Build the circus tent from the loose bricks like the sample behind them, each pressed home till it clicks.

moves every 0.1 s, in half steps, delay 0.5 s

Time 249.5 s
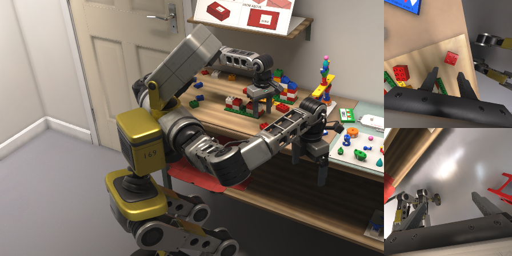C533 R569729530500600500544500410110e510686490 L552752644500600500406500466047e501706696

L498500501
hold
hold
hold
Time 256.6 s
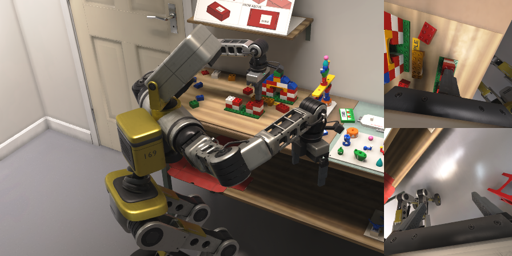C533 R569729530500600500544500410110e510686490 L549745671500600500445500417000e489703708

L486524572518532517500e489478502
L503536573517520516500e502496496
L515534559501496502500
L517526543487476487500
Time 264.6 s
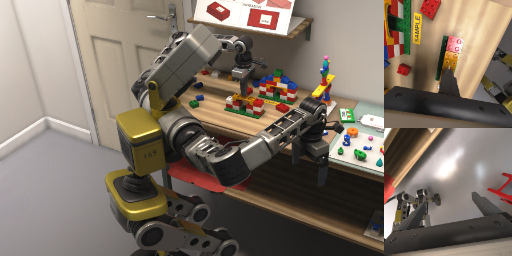C533 R569729530500600500544500410110e510686490 L536746680500600500445500417000e474700717

L500508500
L500492500
L500488500
hold
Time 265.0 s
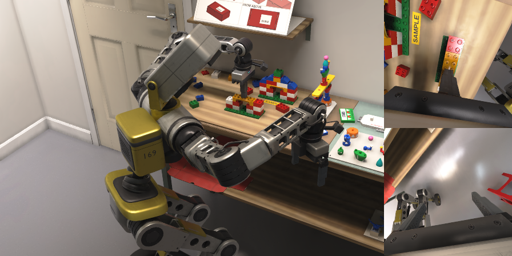C533 R569729530500600500545500410110e510686490 L536747680501600500445501417000e474699717

hold
hold
L484496512500502500540
L466492525499502498540
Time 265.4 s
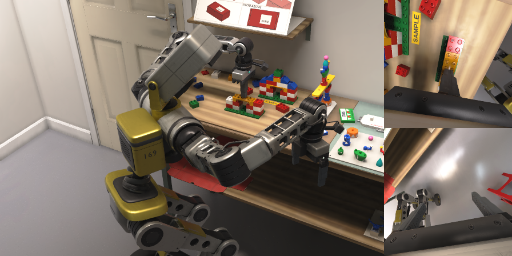C533 R569729530500600500544500410110e510686490 L536746680500600500445500417000e474699717

L454490536498504497540
L448492542498508497513
L453504541496512498500
L462516538495518496500
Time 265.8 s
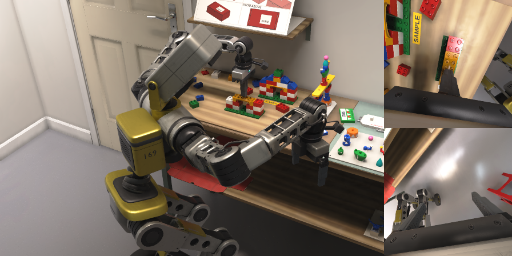C533 R569729530500600500544500410110e510686490 L535745681500600500444500417002e473699717

L471526537492526491500
L479532539488532488500
L505534551490536492500
L535530561494538494500
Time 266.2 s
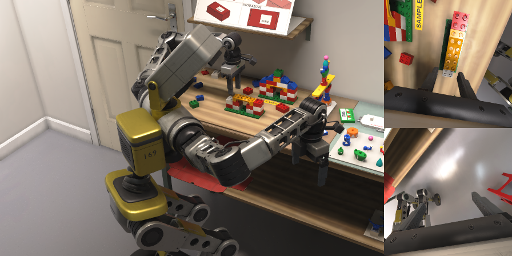C533 R569729530500600500544500410110e510686490 L523745690503600497438500421046e460701723

L557524561498526497500
L570518560e553498491
L574512555500492500500e560492487
L570506548503480501500
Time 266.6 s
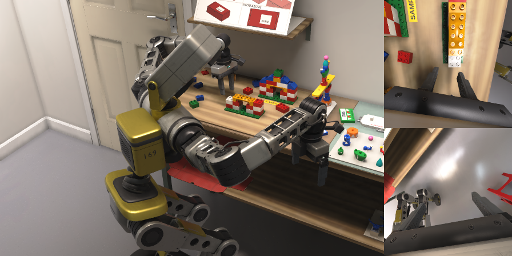C533 R569729530500600500544500410110e510686490 L522751700508599489421500439046e449708727

L554502535503478501500
L537500522503482501500
L518498510502490499500
hold
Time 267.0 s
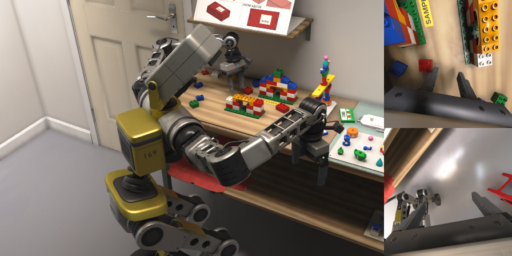C533 R569729530500600500544500410110e510686490 L535755712508599487418499443046e459709725

L500500500
hold
hold
L500516500500498500500
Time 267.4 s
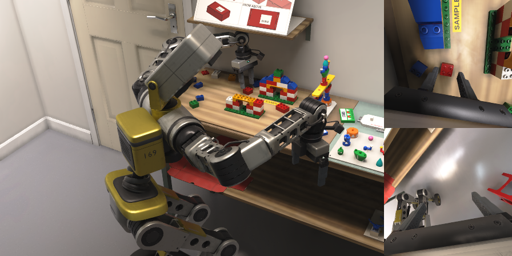C533 R569729530500600500545500410110e510686490 L543755717509599489425500434046e467708722

L500532500500496500500
L500534500
L500526500
L500516500
L500508500
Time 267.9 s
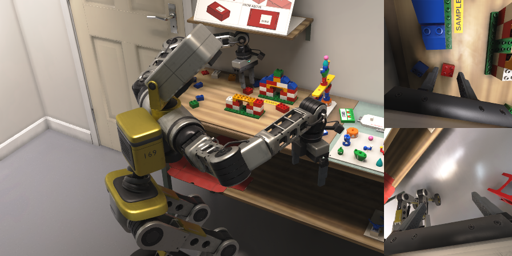C533 R569729530500600500544500410110e510686490 L543755717510599490425500433046e466709723

hold
hold
L500498500500500500460
L500498500500500500460
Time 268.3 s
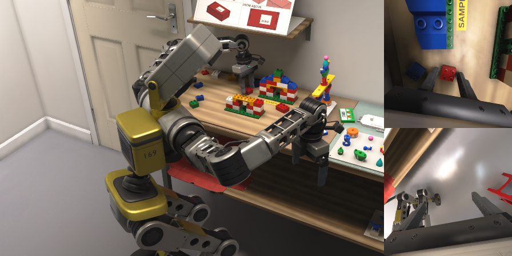C533 R569729530500600500544500410110e510686490 L543762717510599490427500432046e466711723

L502500499500500500468
hold
L497498499
L487484494500498500500
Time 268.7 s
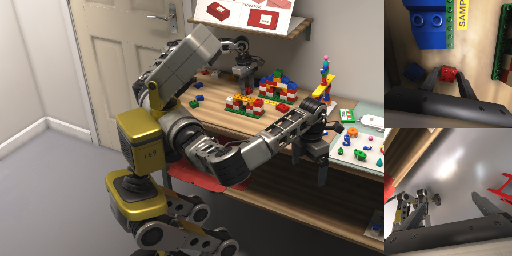C533 R569729530500600500544500410110e510686490 L543763717510599490426500432045e466712723

L472470485500496500500
L446466470500490500500
L423472456498486501500
L411476451498486501500
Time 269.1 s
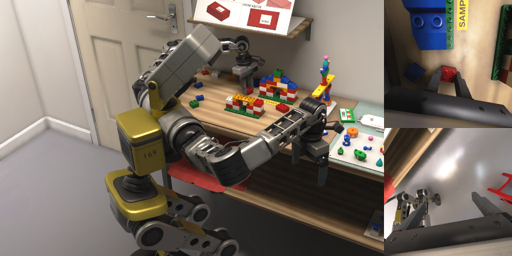C533 R569729530500600500544500410110e510686490 L543762717510599490426500432031e466712723

L413478450498484501500
L433468449498482501500
L461460449499480503500e480478498
L494468445501484502500
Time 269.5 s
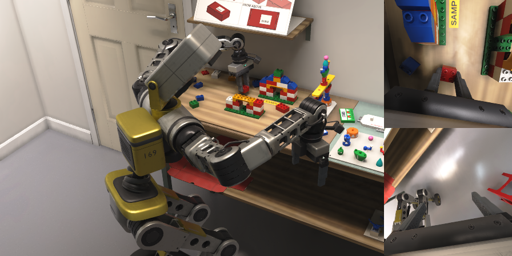C533 R569729530500600500545500410110e510686490 L532756711511599491431501427031e455710726

L517482440500490500500
L523500450
L519510467
L511510484
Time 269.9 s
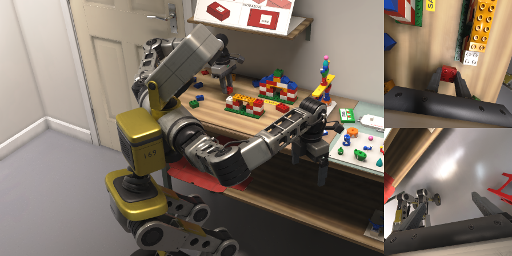C533 R569729530500600500545500410110e510686490 L518749700512599492442500419031e444708727

hold
L499502498
hold
hold
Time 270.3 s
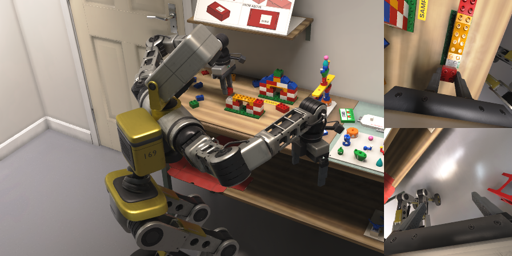C533 R569729530500600500544500410110e510686490 L521748690512599493445500416031e451705726

hold
hold
L503502501
L504506500
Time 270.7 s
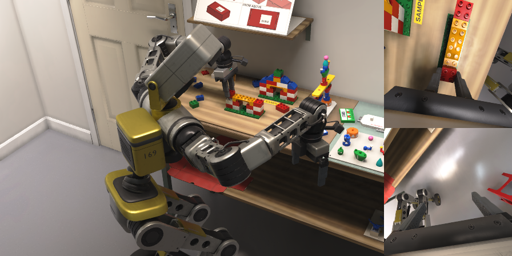C533 R569729530500600500544500410110e510686490 L522749688512599492445500416031e452705726

L502510499
L500510500
L503506498
L505502497
L502506499
L498508501
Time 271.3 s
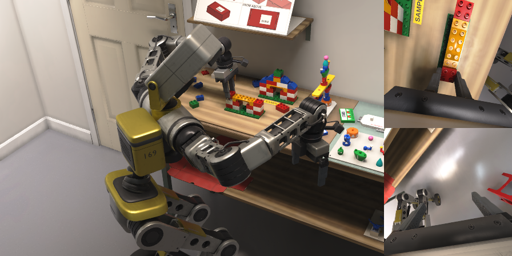C533 R569729530500600500544500410110e510686490 L522750688512599492445500416031e453706726

L498504501
L498502501499500503510
hold
hold
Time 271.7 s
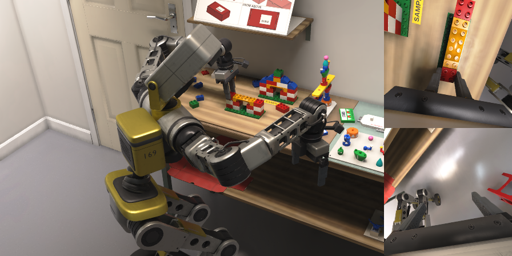C533 R569729530500600500545500410110e510686490 L523751688512599492445500416031e453706726

hold
L500496500
L500476500504500507500
L500456500510500513500
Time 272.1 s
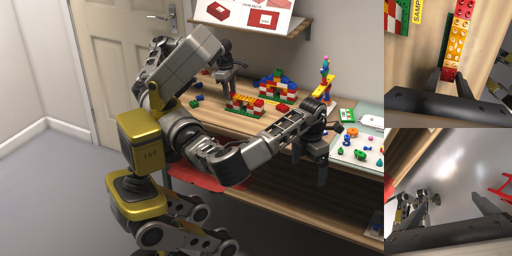C533 R569729530500600500545500410110e510686490 L523751688512599492445500416041e453706726

L500466500511500514500
L500488500508500514500
L500500500505500509500
hold
hold
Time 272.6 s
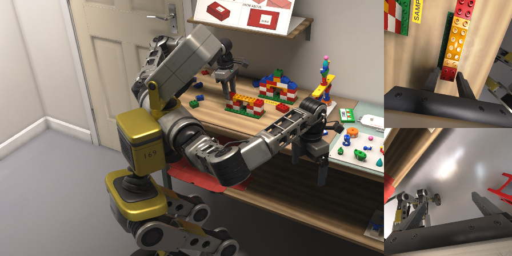C533 R569729530500600500545500410110e510686490 L523747688508600494445500416041e456703724

L500500500500500500460
hold
hold
hold
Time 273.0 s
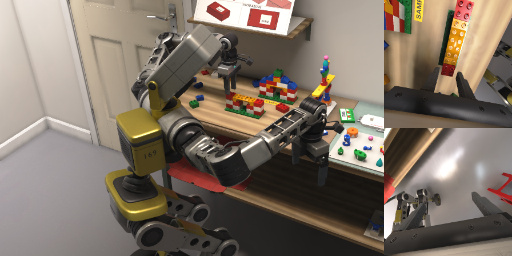C533 R569729530500600500545500410110e510686490 L523744688500600500445500416041e460701723

L500502500
L500512500
L500524500
L500526500
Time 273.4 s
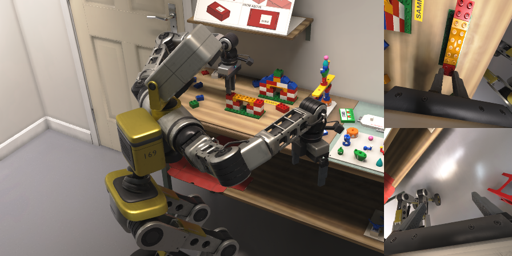C533 R569729530500600500544500410110e510686490 L523744688500600500445500416000e460701723

L498526501
L498524501
L498522501
L498506501
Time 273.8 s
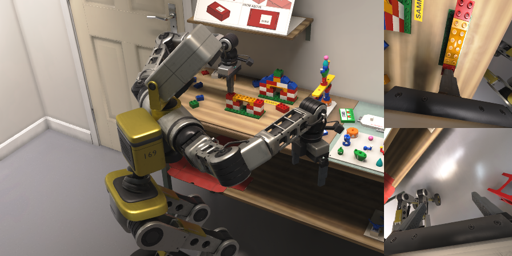C533 R569729530500600500544500410110e510686490 L523746688500600500445500416000e460702723

L498492501499500503500
L500488500
hold
hold
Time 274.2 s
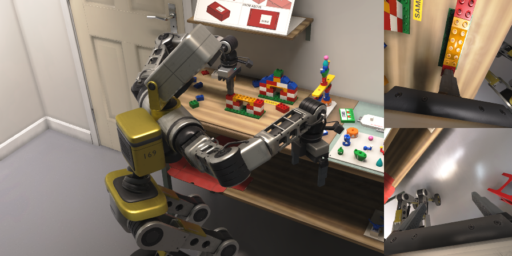C533 R569729530500600500544500410110e510686490 L523747688501600500445501416000e460703723

hold
L485498518500508500540e477494505
L472500538500520500540e458504512
L461514559500534500535e442522517
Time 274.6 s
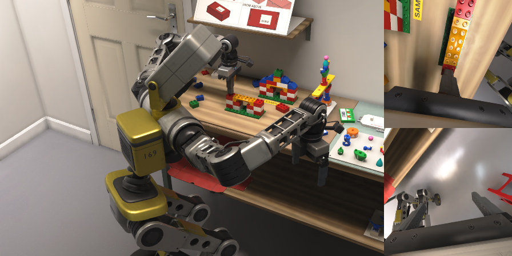C533 R569729530500600500545500410110e510686490 L523745688500600500445500416000e460702723

L459532575500546500500e435534517
L461538585500554500500e435532512
L468536593500558500500
L478528598500560500500
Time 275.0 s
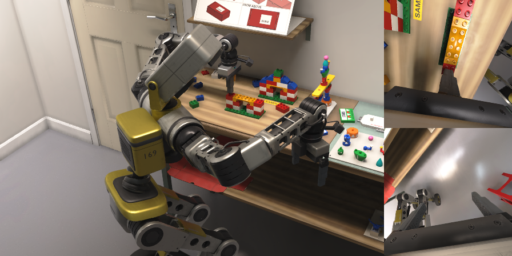C533 R569729530500600500544500410110e510686490 L521745691500600500442500419027e456702724

L488518602500560500500
L494508605501558502500
L498502607503556501500
L501502605502556499500
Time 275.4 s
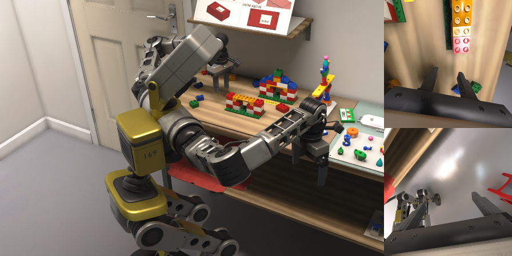C533 R569729530500600500545500410110e510686490 L512752708500600500417500444047e442709727

L501500605502556499500
L504500601500554500500
L503500592500548500500e537492498
L503500569502538499500e532490499
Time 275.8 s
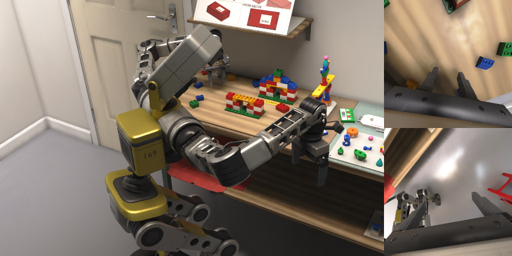C533 R569729530500600500544500410110e510686490 L510755731500600499401500485047e439712728

L502498546503526501500
L504498521503514501500
L501500506
hold
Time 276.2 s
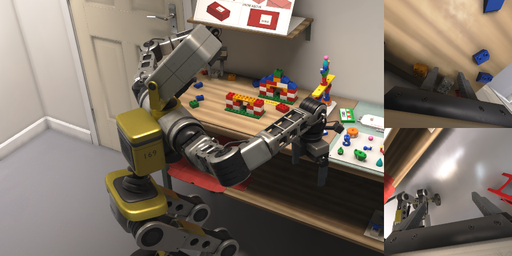C533 R569729530500600500544500410110e510686490 L510755753500600499403500525047e445711727

hold
hold
L503516501
L503532501
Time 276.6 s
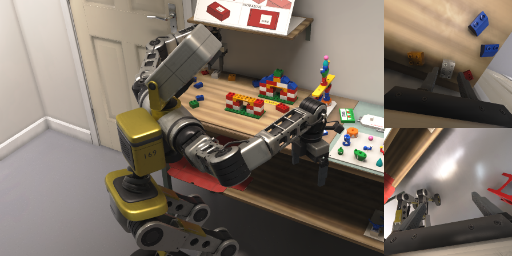C533 R569729530500600500545500410110e510686490 L510755762500600500409500541047e448710727

L502534499500498500500
L502526499
L500516500
L500508500500500500460
L500502500500500500460
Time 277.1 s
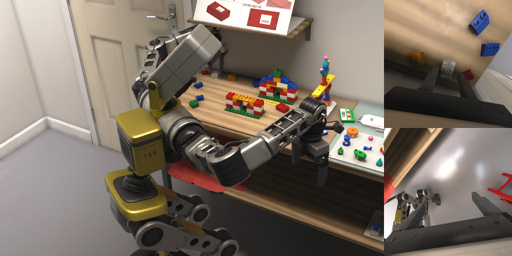C533 R569729530500600500544500410110e510686490 L510758762500600500409500541047e448712727

L500500500500500500460
L500500500500500500490
L499498498500500500490
L500484496500498500490
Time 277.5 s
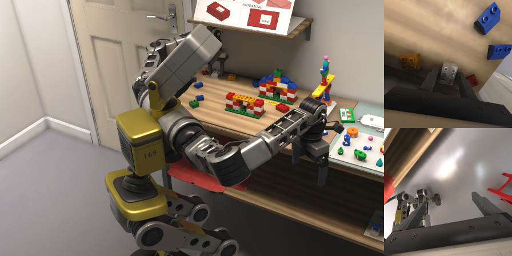C533 R569729530500600500544500410110e510686490 L510763762500600500408500540047e447713727

L500472486500492500500
L500476458500478500500
L498486428499464498500
L497490408497452499500
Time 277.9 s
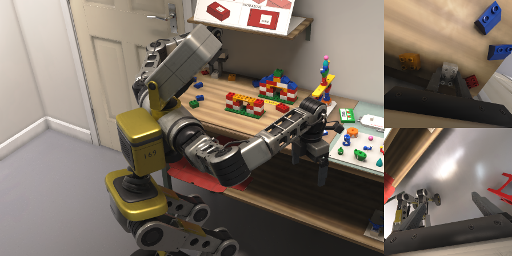C533 R569729530500600500545500410110e510686490 L510763762500600500408500540031e447713727

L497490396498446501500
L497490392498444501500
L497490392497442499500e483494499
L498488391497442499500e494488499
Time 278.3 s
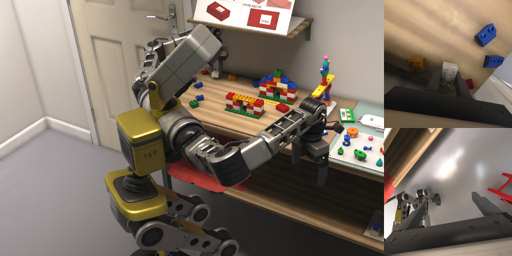C533 R569729530500600500544500410110e510686490 L510758753500600500403500525031e443712728

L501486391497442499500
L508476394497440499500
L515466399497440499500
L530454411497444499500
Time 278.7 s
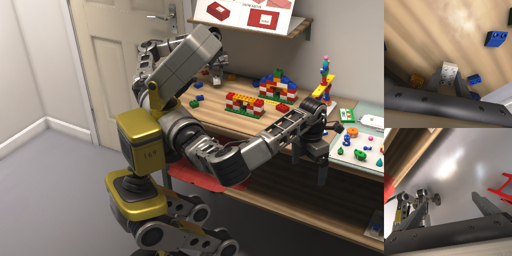C533 R569729530500600500545500410110e510686490 L509756730500600500401500483032e438712728

L544448423497450499500
L562460429498460501500e582458480
L575478430500472500500
L583490432501482502500
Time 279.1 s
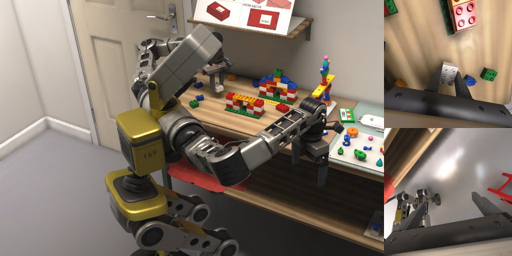C533 R569729530500600500544500410110e510686490 L511750704501600499422501438031e442709727

L582496435501488502500
L572500441
L558504453500496500500
L536510471
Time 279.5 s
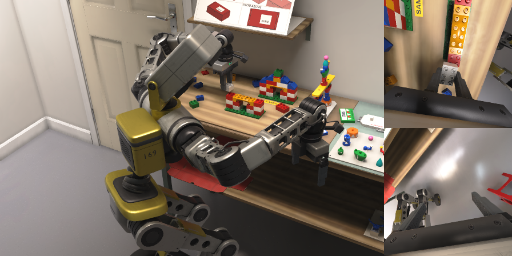C533 R569729530500600500545500410110e510686490 L523742690501600499440500420031e460701723

L516514488
L505510497
hold
hold
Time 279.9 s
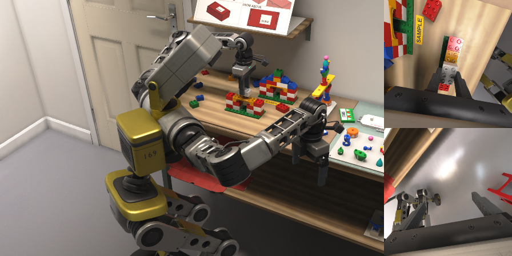C533 R569729530500600500544500410110e510686490 L540742677499600500445499416031e478698714

hold
hold
hold
hold
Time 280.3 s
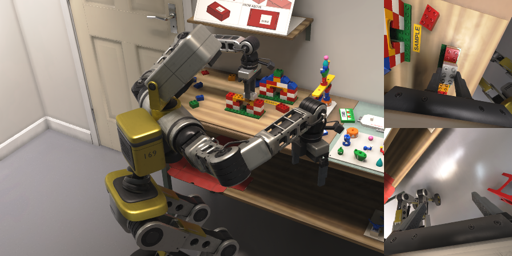C533 R569729530500600500544500410110e510686490 L541744676500600500445500416031e480699713

L499502503
L498504504
L498506501
L500508500
L498506501
L495504503
L497508502
L500510500
L500508500501500502500
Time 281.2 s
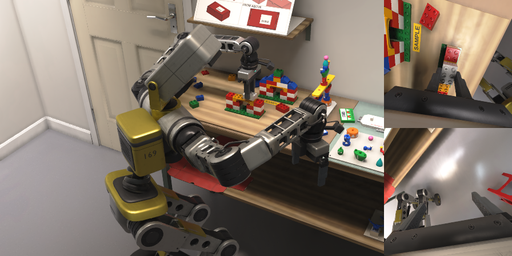C533 R569729530500600500545500410110e510686490 L541745676500600500445500416031e480699713

L500506500501500502510
hold
hold
hold
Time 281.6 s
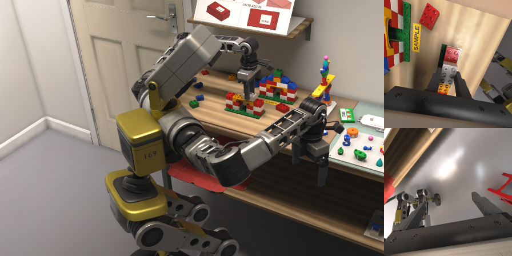C533 R569729530500600500544500410110e510686490 L541745676500600500445500416031e480699714

L500494500
L500474500
L502458499
L502468499
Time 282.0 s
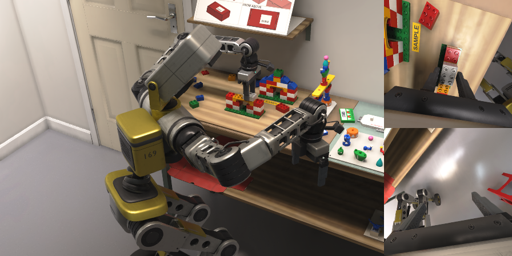C533 R569729530500600500545500410110e510686490 L541746676500600500445500416041e480700714

hold
hold
L500502500500500500460
hold
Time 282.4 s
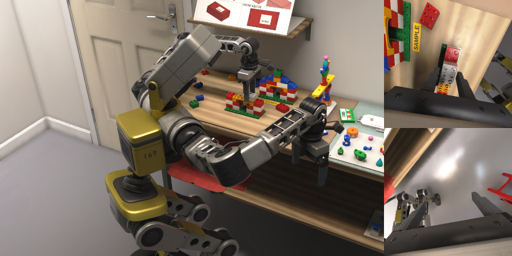C533 R569729530500600500545500410110e510686490 L541742676500600500445500416041e480697713

hold
hold
hold
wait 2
L500510500
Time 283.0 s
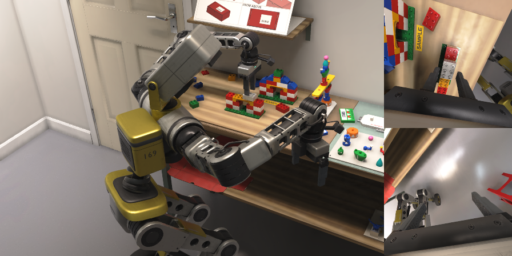C533 R569729530500600500544500410110e510686490 L541740676500600500445500416041e480697712

L500522500e498504504
L500526500e498504504
L500528500
L501528502
